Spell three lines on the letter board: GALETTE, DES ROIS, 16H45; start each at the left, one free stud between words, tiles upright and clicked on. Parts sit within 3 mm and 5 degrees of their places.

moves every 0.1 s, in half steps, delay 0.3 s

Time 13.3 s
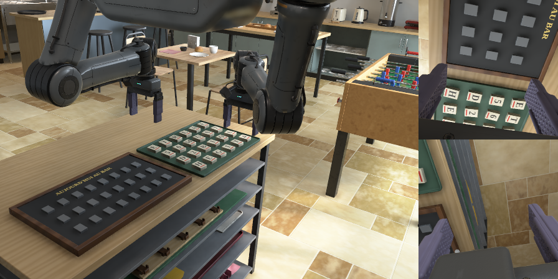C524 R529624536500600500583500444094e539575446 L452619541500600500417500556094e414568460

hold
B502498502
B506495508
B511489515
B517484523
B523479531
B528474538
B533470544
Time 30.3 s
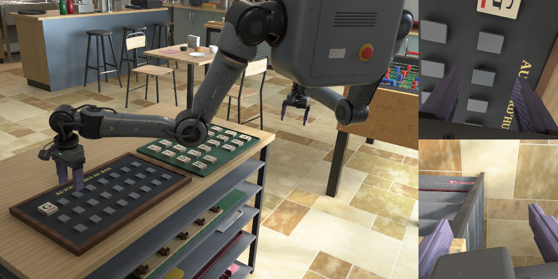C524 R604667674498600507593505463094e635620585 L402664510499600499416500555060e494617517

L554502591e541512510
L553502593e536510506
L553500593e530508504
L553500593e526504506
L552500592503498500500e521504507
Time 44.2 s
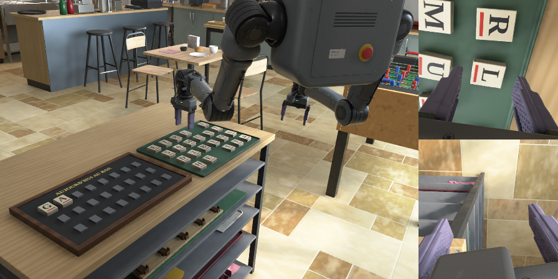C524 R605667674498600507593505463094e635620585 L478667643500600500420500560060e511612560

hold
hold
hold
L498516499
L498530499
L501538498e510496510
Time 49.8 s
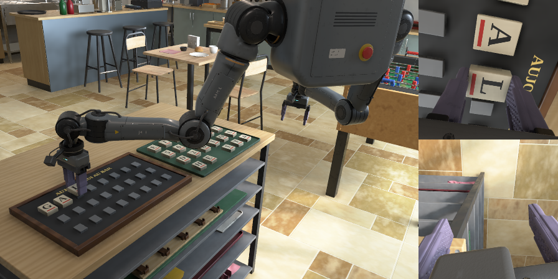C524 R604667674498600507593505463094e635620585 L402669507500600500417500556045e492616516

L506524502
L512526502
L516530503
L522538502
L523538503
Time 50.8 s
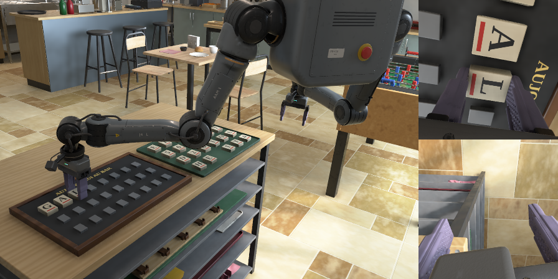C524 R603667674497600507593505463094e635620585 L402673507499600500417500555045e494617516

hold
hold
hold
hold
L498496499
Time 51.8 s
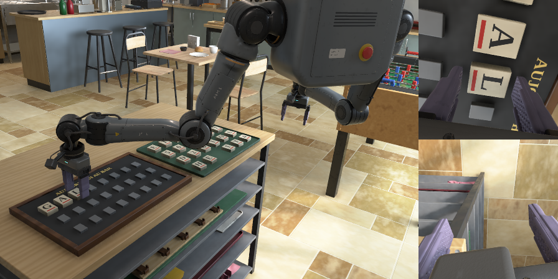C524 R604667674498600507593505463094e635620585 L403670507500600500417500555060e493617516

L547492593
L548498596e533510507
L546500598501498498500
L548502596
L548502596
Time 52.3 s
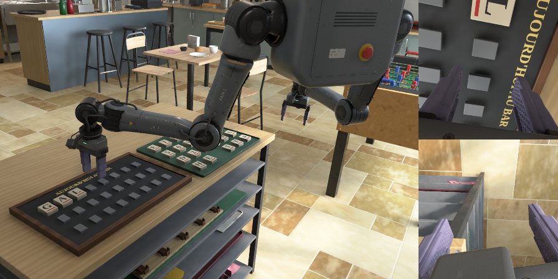C524 R604667674498600507593505463094e635620585 L413664528500600500417500555060e501620519

L548500596
L546500598
L549500597500498500500
L549500597
L548500596
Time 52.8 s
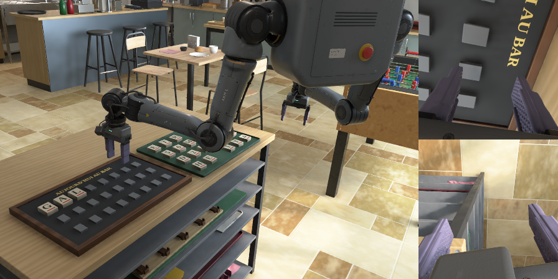C524 R604667674498600507593505463094e635620585 L427664557500600500416500555060e509621521

L546500598
L548502596
L546504595
L541508586501498498500
L536512573
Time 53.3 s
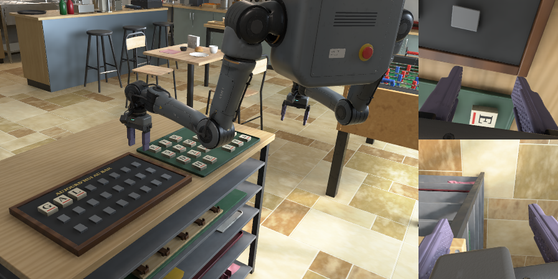C524 R604667674498600507593505463094e635620585 L440664582500600499416500554060e509621525

L525516549
L514516524
L505510509
hold
hold
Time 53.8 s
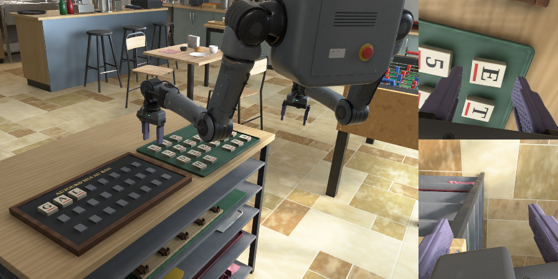C524 R604667674498600507593505463094e635620585 L449667601500600500415500553060e508620534

hold
L500514500
L500530500
L501536498
L501536498500500500482
L498524499
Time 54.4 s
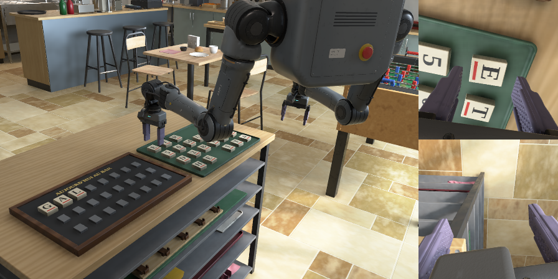C524 R604667674498600507593505463094e635620585 L449669602500600500415500553060e509620535

L497510500
hold
hold
hold
hold
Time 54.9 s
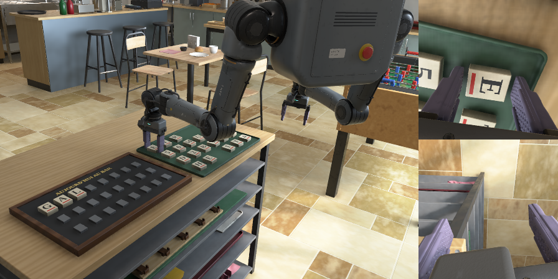C524 R604667674498600507593505463094e635620585 L449676601500600500415500553046e510620536

hold
L500484500
L500466497
L491448482
L481436461500500500500
L470448436e486504463
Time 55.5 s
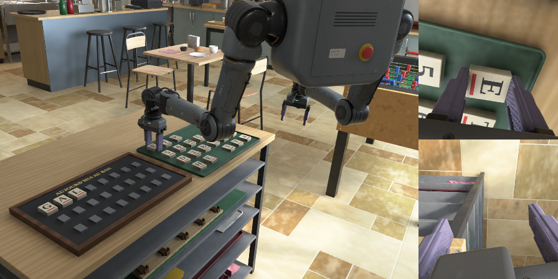C524 R605667674498600507593505463094e635620585 L449674601500600500415500553046e510620536

L462470417
L457486408500502500500
L455496406
L457502408
L456502409
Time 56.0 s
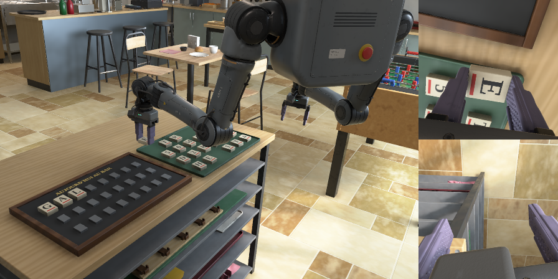C524 R604667674498600507593505463094e635620585 L442662586500600501415500553046e508621528

L455500406
L455500406
L456500409499502502500
L454500408
L454500408
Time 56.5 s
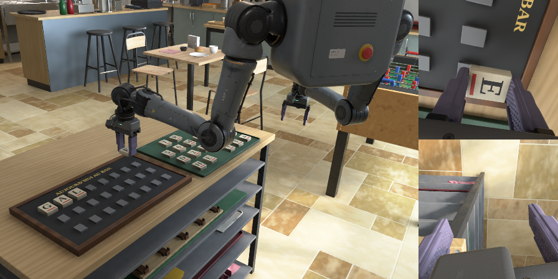C524 R604667674498600507593505463094e635620585 L430662560500600501416500554046e509622521

L455500406
L457504408498502499500
L457508410498502499490
L463518423
L470526439
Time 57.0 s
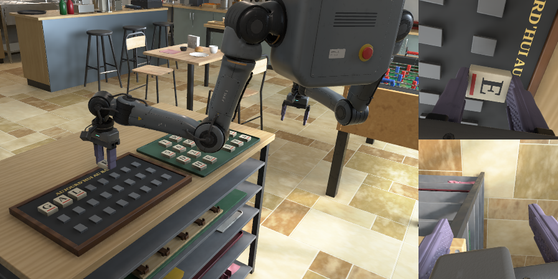C524 R604667674498600507593505463094e635620585 L416662531500600500417500555046e504621519

L485528467
L496524489
L500516500
hold
hold
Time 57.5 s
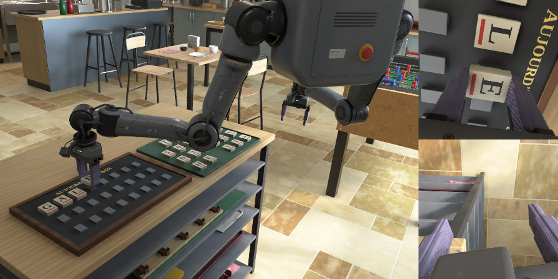C524 R604667674498600507593505463094e635620585 L409668518501600500417500555046e499619518

hold
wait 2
L502506501502500501500
L503512500
L503516500
L501518498
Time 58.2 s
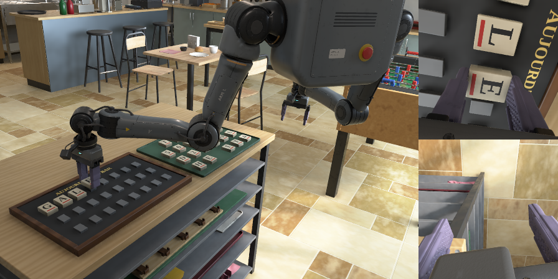C524 R604667674498600507593505463094e635620585 L409669518500600500417500555045e500619518

L503522500
L512528502
L517530501
L522536502500500500500
L522538502
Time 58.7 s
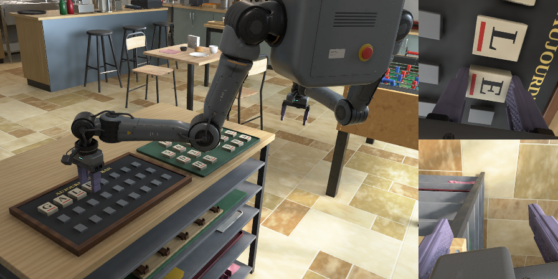C524 R604667674498600507593505463094e635620585 L409673518500600500417500555045e500620519

hold
hold
L513520500
L504504501501500498515
L503500500
hold
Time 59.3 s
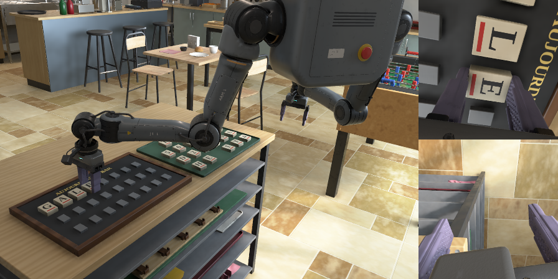C524 R603667674497600507593505463094e635620585 L409673518499600500417499555045e501620519

hold
L500498500500500500500
hold
L499498502
L500486500
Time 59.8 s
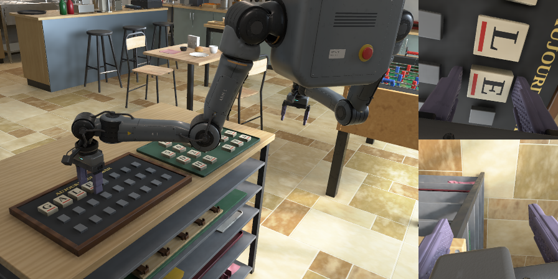C524 R605667674498600507593505463094e635620585 L410673518500600501417499555060e500620519

L503472505
L514462530
L528462557
L540474580500502500500e525506498
L546490589e527506499
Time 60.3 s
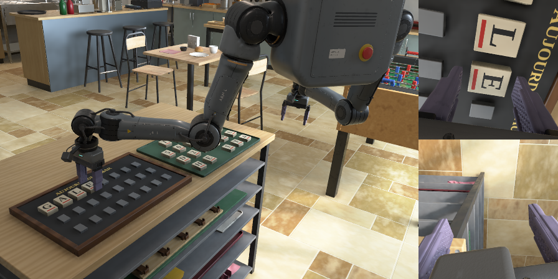C524 R604667674498600507593505463094e635620585 L410669519499600500417499555060e502620519

L547498591500502497500
L547500591
L544500591500502500500
L546502592
L544500591501502498500
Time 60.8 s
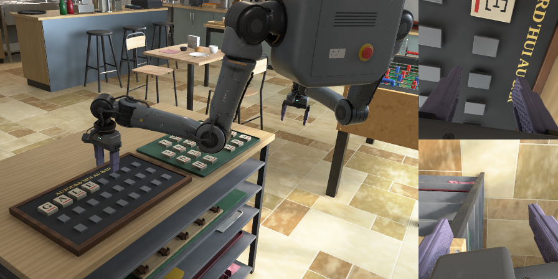C524 R604667674498600507593505463094e635620585 L421664539500600500417500556060e507621519

L544500591501504498500
L544500591
L547500591
L547500591500502500500
L546500592
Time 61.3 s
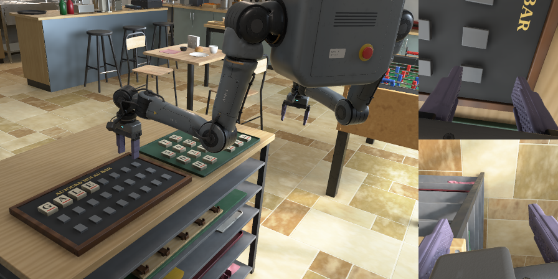C524 R604667674498600507593505463094e635620585 L433664565500600500419500558060e511622521

L544500591503502500500
L544500591503502500500
L546502592500502500500
L544502591500502500500
L539508579501502498500
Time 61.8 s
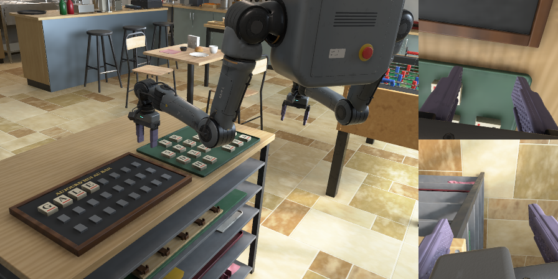C524 R604667674498600507593505463094e635620585 L446664590500600500420500560060e510621527

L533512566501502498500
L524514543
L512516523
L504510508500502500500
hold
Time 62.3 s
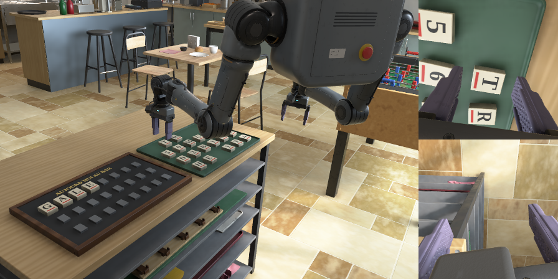C524 R604667674498600507593505463094e635620585 L458666613500600500421500561060e508619539

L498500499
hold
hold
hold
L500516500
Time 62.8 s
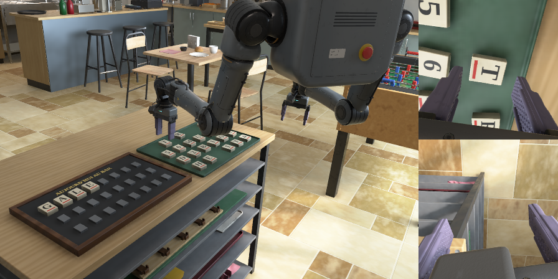C524 R604667674498600507593505463094e635620585 L459668616500600500421500562060e509619541

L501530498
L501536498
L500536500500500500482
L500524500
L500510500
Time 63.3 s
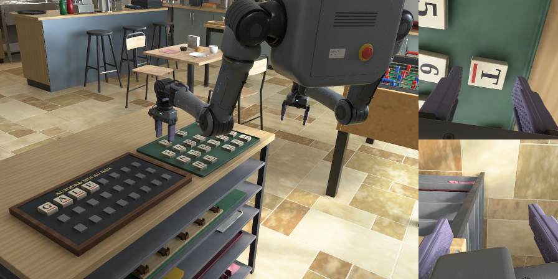C524 R604667674498600507593505463094e635620585 L459672615500600500421500562060e510619542

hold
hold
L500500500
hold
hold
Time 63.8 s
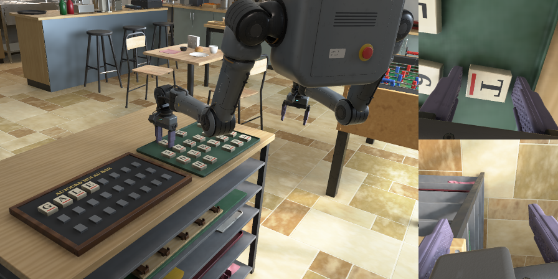C524 R604667674498600507593505463094e635620585 L459677615500600500421500562060e510619542

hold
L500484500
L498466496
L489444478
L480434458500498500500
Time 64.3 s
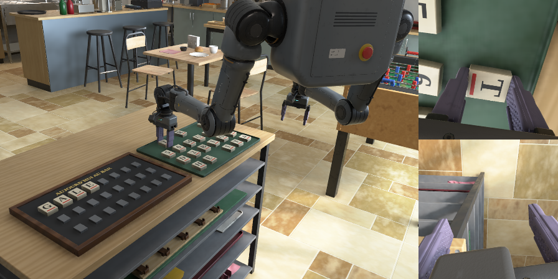C524 R604667674498600507593505463094e635620585 L459676615500600500421500562046e510619542

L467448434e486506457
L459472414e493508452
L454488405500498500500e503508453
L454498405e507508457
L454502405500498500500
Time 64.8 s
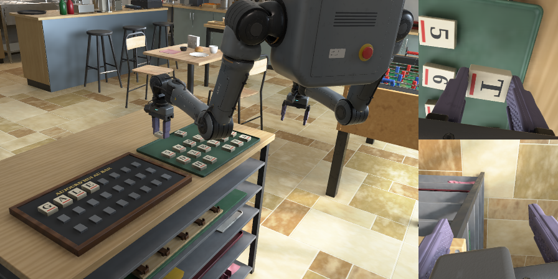C524 R604667674498600507593505463094e634620585 L454662604500600500421500561046e508620532

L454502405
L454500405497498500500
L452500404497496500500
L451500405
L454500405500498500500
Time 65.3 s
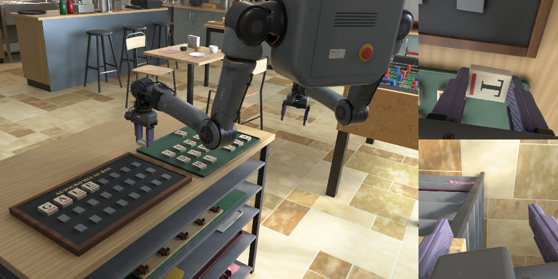C524 R604667674498600507593505463094e635620585 L442662580500600501420500560046e510622524

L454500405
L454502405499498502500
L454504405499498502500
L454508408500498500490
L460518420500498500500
